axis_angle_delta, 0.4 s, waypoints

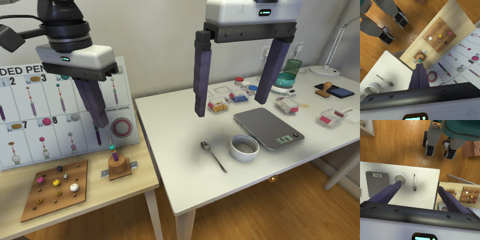R 384 -215 1022, 0 0 -100, 0 100 0, 128. L 503 51 954, 1 0 -100, 59 81 1, 0. Base. Camera 152 -28 1196, 75 -25 -61, -32 -95 0

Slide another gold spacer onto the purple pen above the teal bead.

left position: -0.2 0.8 -0.3; gripper: 2.0
base: 0.0 0.0 0.0
